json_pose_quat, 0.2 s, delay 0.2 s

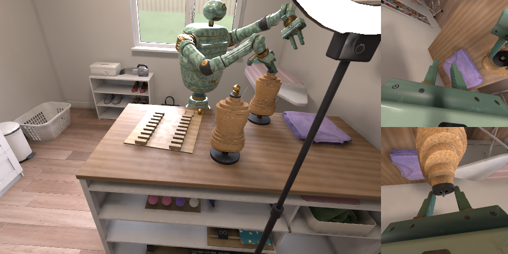R 610 -15 1137, 31 63 -71, -90 44 -1, 44. L 697 19 1286, 66 -27 -70, -71 7 -70, 29. Base. Camera 1149 -1144 1443, -62 57 -53, 66 75 5
{"right": {"position": [0.610, -0.015, 1.137], "rotation": [0.322, -0.491, 0.785, 0.197], "gripper": 0.044}, "left": {"position": [0.697, 0.019, 1.286], "rotation": [0.183, -0.588, 0.709, -0.344], "gripper": 0.029}, "base": [0.000, 0.000, 0.000]}

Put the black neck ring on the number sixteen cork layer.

{"right": {"gripper": 0.064}}
